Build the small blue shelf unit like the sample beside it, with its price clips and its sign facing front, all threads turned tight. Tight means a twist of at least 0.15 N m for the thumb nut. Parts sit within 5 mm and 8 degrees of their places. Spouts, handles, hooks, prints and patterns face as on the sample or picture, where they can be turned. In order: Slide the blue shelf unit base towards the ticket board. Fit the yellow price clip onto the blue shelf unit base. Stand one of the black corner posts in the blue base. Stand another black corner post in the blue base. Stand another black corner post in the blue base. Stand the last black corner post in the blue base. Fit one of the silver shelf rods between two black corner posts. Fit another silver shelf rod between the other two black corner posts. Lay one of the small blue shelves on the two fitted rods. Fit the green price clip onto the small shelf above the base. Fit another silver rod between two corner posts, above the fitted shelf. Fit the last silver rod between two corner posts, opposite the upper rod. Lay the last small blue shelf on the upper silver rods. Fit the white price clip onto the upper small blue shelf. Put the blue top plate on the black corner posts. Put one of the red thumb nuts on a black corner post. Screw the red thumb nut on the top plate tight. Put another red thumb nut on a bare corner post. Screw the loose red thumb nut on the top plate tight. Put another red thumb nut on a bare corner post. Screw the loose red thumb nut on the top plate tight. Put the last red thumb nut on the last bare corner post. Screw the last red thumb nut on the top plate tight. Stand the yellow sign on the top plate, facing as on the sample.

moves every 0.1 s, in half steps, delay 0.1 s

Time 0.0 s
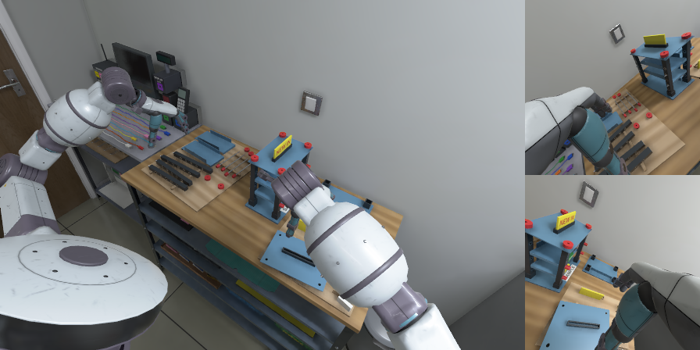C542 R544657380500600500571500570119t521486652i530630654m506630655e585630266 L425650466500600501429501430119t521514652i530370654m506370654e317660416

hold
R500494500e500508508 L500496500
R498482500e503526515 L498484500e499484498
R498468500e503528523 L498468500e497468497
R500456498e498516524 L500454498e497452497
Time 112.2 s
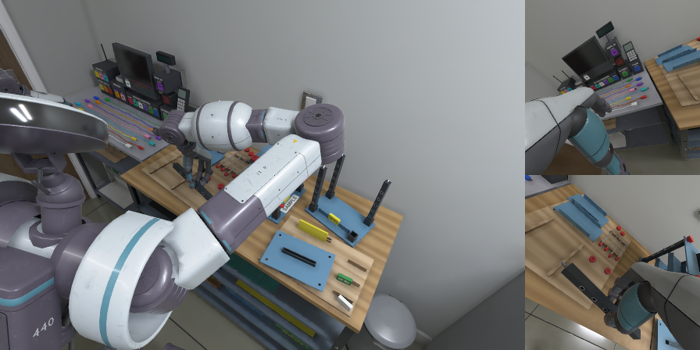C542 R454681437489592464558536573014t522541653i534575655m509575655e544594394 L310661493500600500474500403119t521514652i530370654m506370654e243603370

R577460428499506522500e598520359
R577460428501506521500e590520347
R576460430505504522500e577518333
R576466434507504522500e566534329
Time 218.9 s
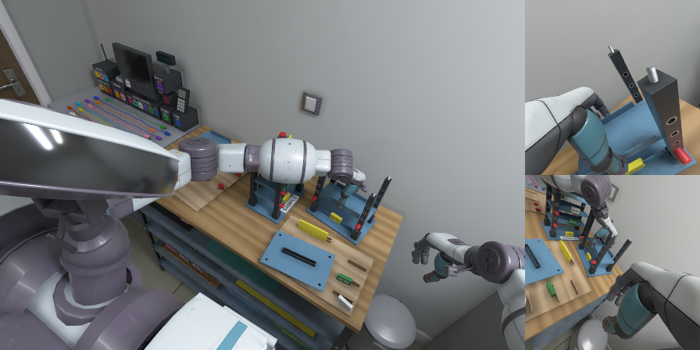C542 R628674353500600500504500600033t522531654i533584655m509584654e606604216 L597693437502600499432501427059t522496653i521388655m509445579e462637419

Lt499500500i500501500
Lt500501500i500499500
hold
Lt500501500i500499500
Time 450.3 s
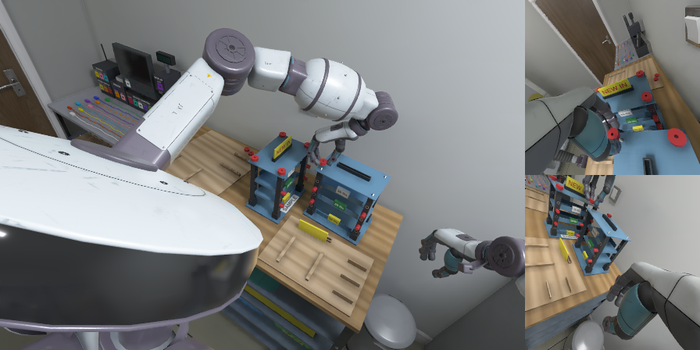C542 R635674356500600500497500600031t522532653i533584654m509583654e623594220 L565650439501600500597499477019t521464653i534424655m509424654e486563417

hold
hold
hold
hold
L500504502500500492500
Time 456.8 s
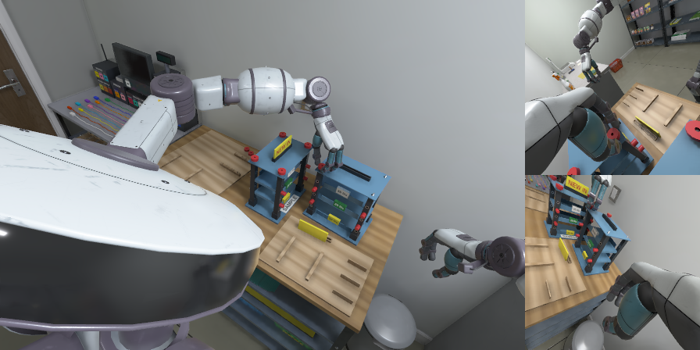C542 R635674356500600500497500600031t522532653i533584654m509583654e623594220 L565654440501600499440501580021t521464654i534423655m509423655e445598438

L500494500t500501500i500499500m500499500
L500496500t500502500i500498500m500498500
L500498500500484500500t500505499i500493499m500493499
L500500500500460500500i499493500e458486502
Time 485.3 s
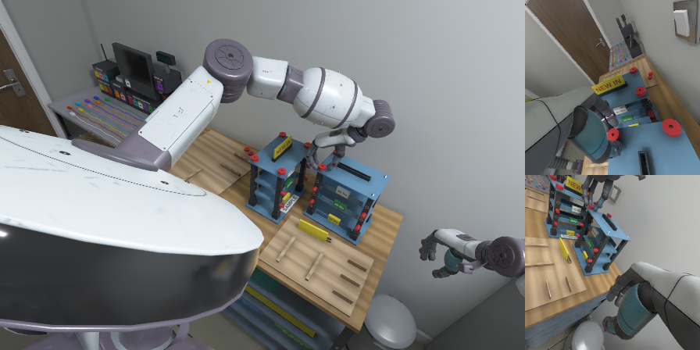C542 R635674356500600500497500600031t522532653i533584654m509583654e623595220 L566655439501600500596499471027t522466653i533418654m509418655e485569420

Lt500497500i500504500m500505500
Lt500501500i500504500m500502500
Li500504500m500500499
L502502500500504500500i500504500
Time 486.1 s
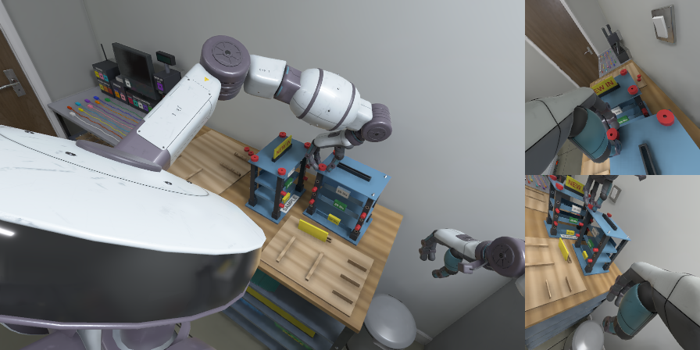C542 R635674356500600500497500600031t522532653i533584654m509583654e623595220 L566656440501600500587499450021t522465653i534424655m509422654e483568421

L499498498500604500500t500487497e428466518
L497500497500606498500t500487497i499507498m500508497
L497498497500604498500e399482527
L496500499499604498500e395492528
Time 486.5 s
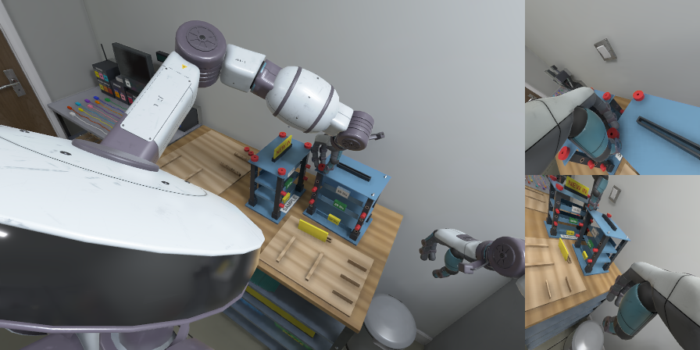C542 R635674356500600501497499600031t522532653i533584654m509583654e623595220 L566656439501600500529500404019t523463653i533424654m509423654e469562424

L498498500499606498500
L496498499499604498500e386518528
L496500499499598498500
L498500500499594498500e411526518
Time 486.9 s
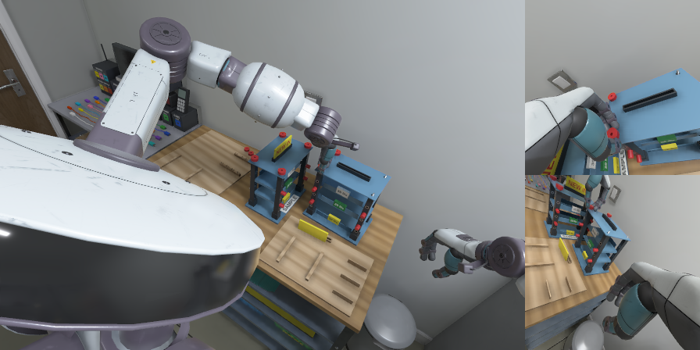C542 R635674356500600501497500600031t522532653i533584654m509583654e623595220 L566655439500600500455500411019t523463653i533424654m509423655e448562430

L498500501499584498500
L498498501499574498500
L498498501497566497500e461522507
L498498501497562497500t499487496
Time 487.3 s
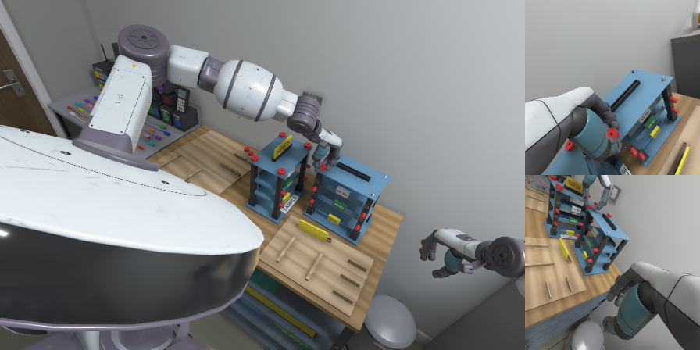C542 R635674356500600500497500600031t522532653i533584654m509583654e623595220 L566655439500600500412500452019t523463653i533424654m509423654e433567433

L500498502499558498500e476546513
L500500500498558500500e481580520
L502498500498560500500e489602522
L499498504496562499500e502594517
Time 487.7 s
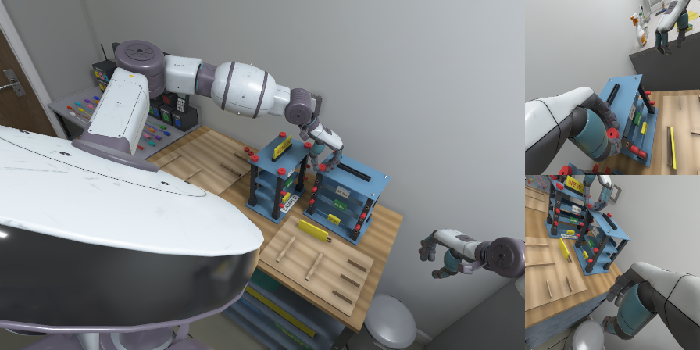C542 R635674356500600500497500600031t522532653i533584654m509583654e623595220 L565655439500600500400500493019t522463653i533425654m509423654e428577435

L499500504496566499500
L500498502498570500500
L500498500498574500500
L502498499500582502500e572534501
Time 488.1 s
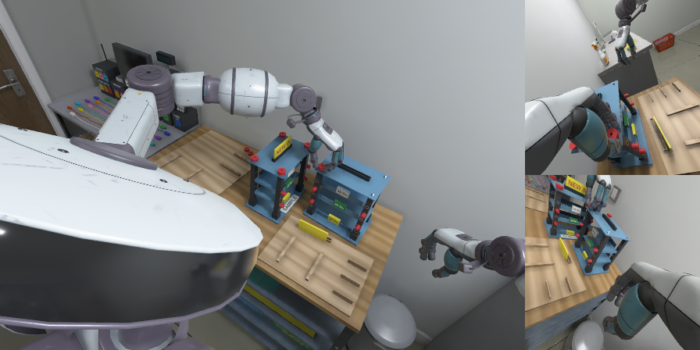C542 R635674356500600500497500600031t522532653i533584654m509583654e623594220 L565655440501600500409501542019t522463653i533425654m509423654e431593438

L502498500500592502500
L502498499498572501500e578514494
L502498499498534501500
hold
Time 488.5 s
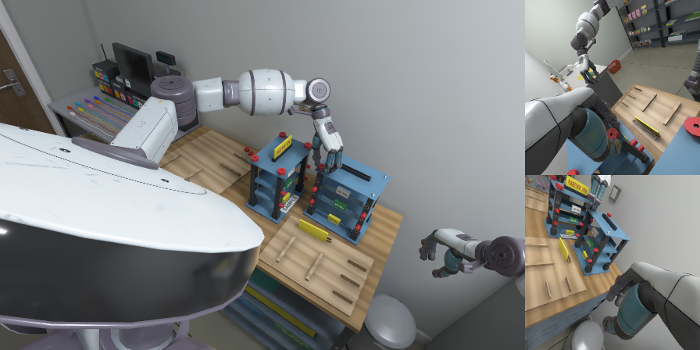C542 R635674356500600500497500600031t522532653i533584654m509583654e623594220 L565656440502600499444501583019t522463653i533425654m509423654e445600438

hold
Li500505499m499508497
hold
Lt500490497i500503499m499507497
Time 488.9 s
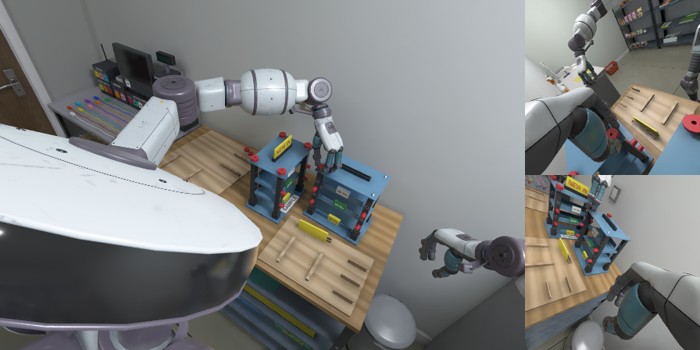C542 R635674356500600500497500600031t522532653i533584654m509583654e623594220 L565655440501600499445501583019t522463653i534425655m509423654e447599437

Lt500494498i500502499m500505498
Lt500498500i499500500m500501500
L500496500t500499500m500499500
L500494500t501500500i500499500m500499500
L500494500t500500499i500499500m500499500
L500494500t500501500i500498500m500499500
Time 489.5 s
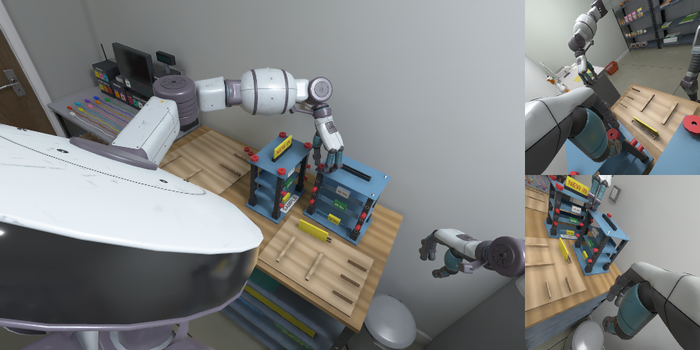C542 R635674356500600500497500600031t522532653i533584654m509583654e623594220 L565655440501600499445501583022t522465653i533424655m509421655e447599437

L500496500500496500500t500503500i500496500m500496500
L500498500500478500500t499507500i500492500m500494500
L500502500500456500500t500505500
L498502500500434500500t500502500i500495500e435480505
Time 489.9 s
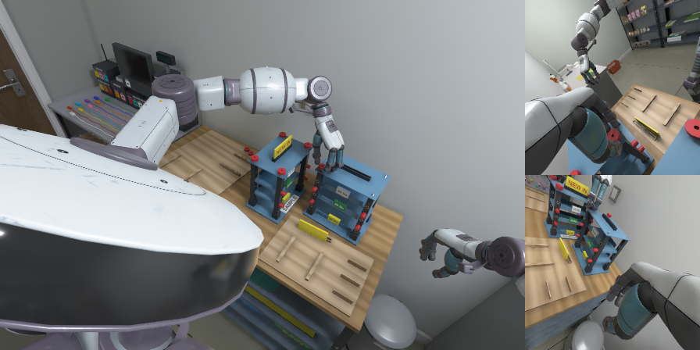C542 R635674356500600500497500600031t522532653i533584654m509583654e623594220 L566654439501600499439501580028t522468653i534420655m509418655e445598437

L496500499500420500500t500499500
L496496499500420498500
L499496498500428498500e448458496
L500500498500432498500
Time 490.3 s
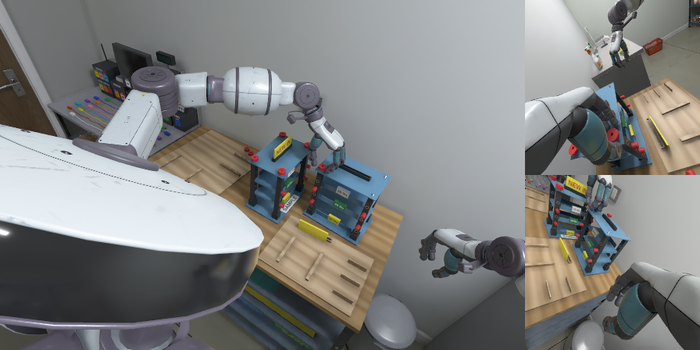C542 R635674356500600500497500600031t522532653i533584654m509583654e623595220 L565654440500600499407500538034t521470653i534415655m509415655e432593438

L502500499500434498500
L500500500500434498500
L500500500502436499500
L500500500502436499500
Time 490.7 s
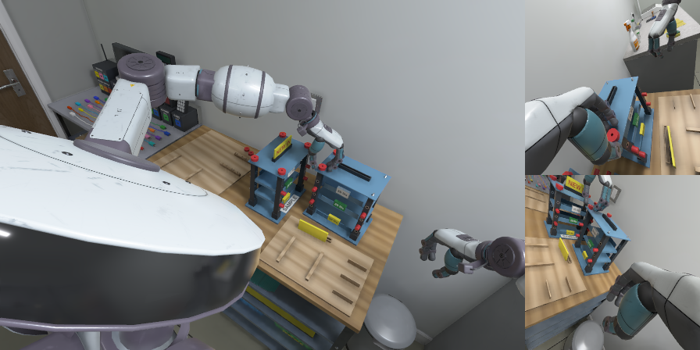C542 R635674356500600500497500600031t522532653i533584654m509583654e623595220 L565654439500600498401500490034t521469653i534415655m509415655e426584437

L500498498502434500500
L500500498502428500500
L502500499502422500500
L502500500502418500500e561478494
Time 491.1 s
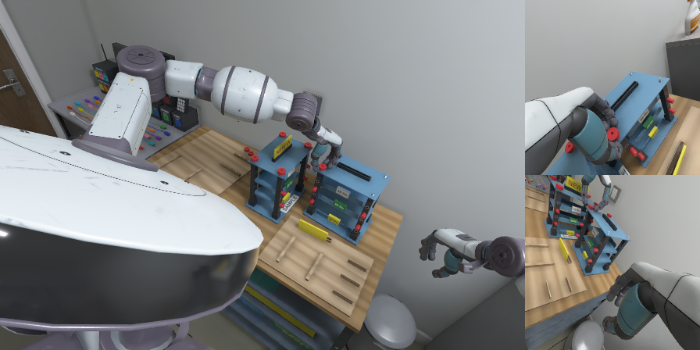C542 R635674356500600500497500600031t522532653i533584654m509583654e623595220 L565654439501600499417500444034t521469653i534415655m509415655e429580436

L502500500501408502500
L502500500501400502500e602474485
L502504500501396502500
L504500501503396503500e612488478
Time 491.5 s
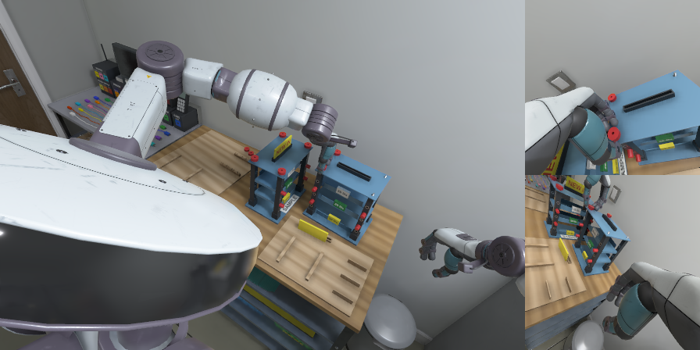C542 R635674356500600500497500600031t522532653i533584654m509583654e623595220 L565654439502600498470498405034t521469653i534415655m509415655e444576434

L504498501503396505500
L502498500501398504500e607504472
L500504500501398504500e601482463
L500500500501396504500e600456450
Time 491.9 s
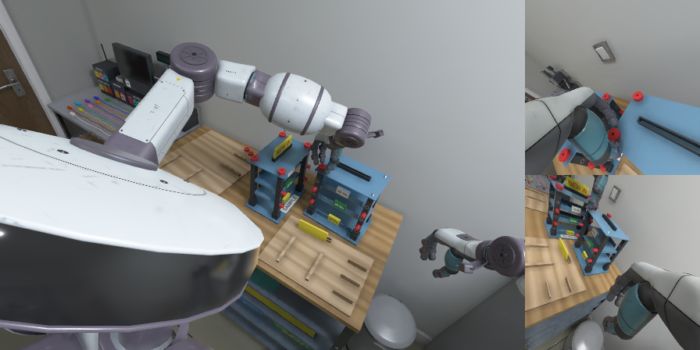C542 R635674356500600500497500600031t522532653i533584654m509583654e623594220 L566655439503600499544498410034t521469653i534415655m509415655e466576430

L502494500501396502500e590460450
L500496500501406502500e573480460
L500498502499442504500
L500500502
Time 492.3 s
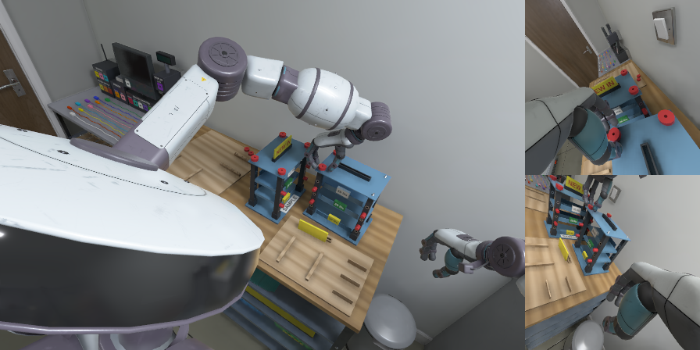C542 R635674356500600500497500600031t522532653i533584654m509583654e623594220 L566655439502600501593498463034t521469653i534415655m509415655e483569421

hold
hold
hold
hold
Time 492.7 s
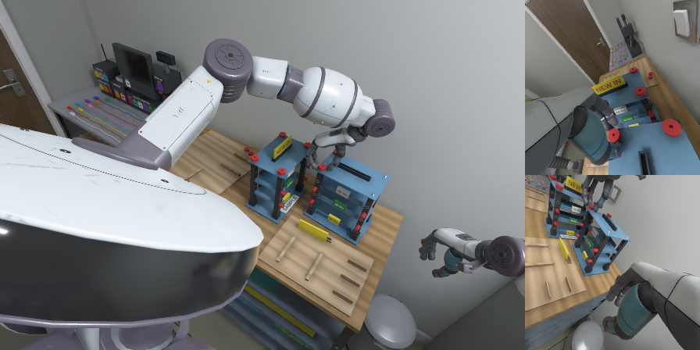C542 R635674356500600500497500600031t522532653i533584654m509583654e623594220 L566655439501600500596499471034t521469653i534415655m509415655e485569420

hold
hold
hold
Li500501500m500501499
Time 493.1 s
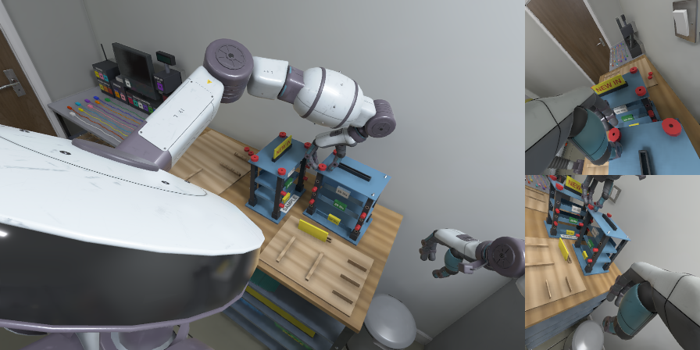C542 R635674356500600500497500600031t522532653i533584654m509583654e623595220 L566655439501600500596499471034t521469653i534415655m509415655e485569420

L500502500t500497500i500504500m500505499
L501506502t500495500i500505500m500505500
L501506502i500505500
L501506502t500496500i500505500m500504500
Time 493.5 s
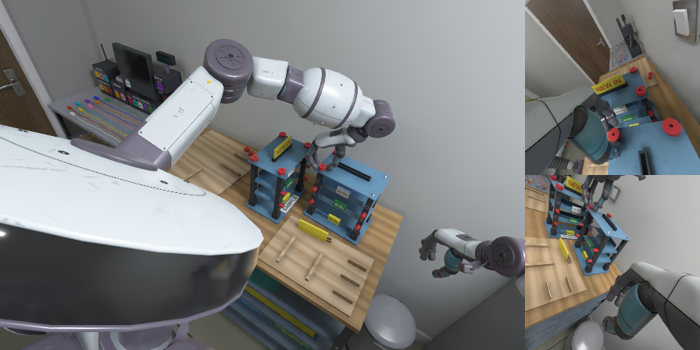C542 R635674356500600500497500600031t522532653i533584654m509583654e623594220 L566655439501600500596499471028t521467653i534418655m509418654e486570420

Lt500497500i500505500m500505500
Lt500496500i500505500m500505500
Lt500498499i500501499m500501499
L500500500500502498500t501493498i499503498m500502498
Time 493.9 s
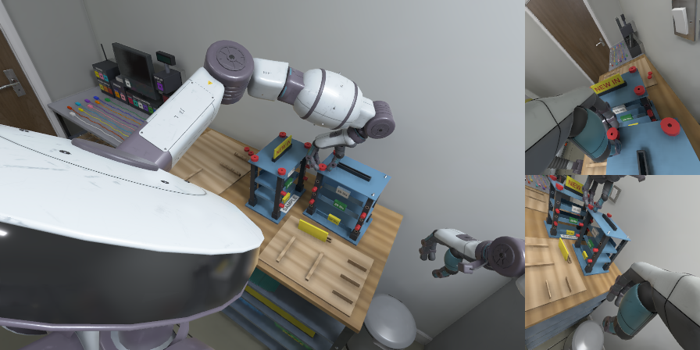C542 R635674356500600500497500600031t522532653i533584654m509583654e623594220 L566656440501600500596499471022t521465653i534423655m509422655e486570420

L500500500500520500500t501487496i499505498m500504497e490486500
L500500500500544500500t501487497m500506498
L499498498500570500500i499506498
L497498497500590500500i499507498e443464513
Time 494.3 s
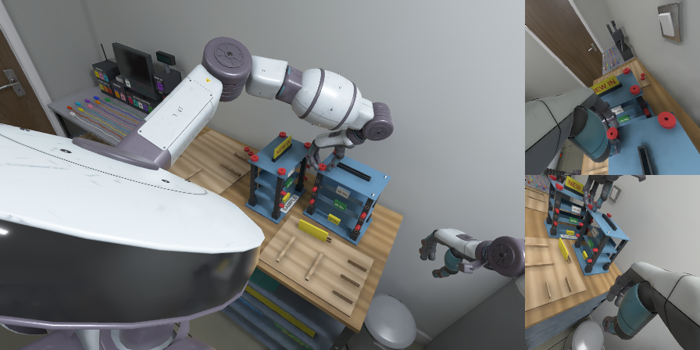C542 R635674356500600500497500600031t522532653i533584654m509583654e623594220 L566656440501600500590499456020t522463653i534423654m509422654e484568420

L496500499500600498500
L499498498500602498500t500488497e412470522
L498498500500602498500
L498500500500602498500e397490527
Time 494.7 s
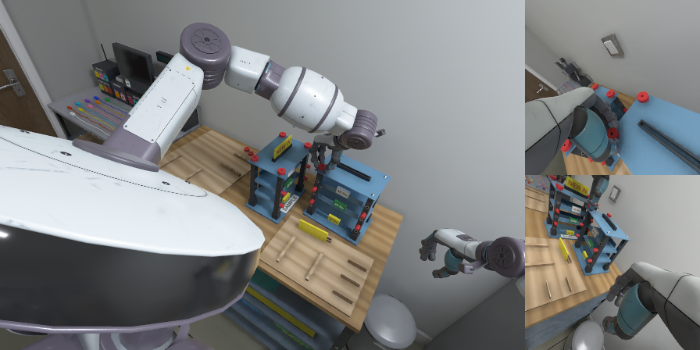C542 R635674356500600500497500600031t522532653i533584654m509583654e623595220 L566656439501600499540499409020t522463653i534423654m509422654e470562424

L496500499500602498500
L497500497499602498500e388516529
L498500500499600498500
L498500501499596498500e407526519
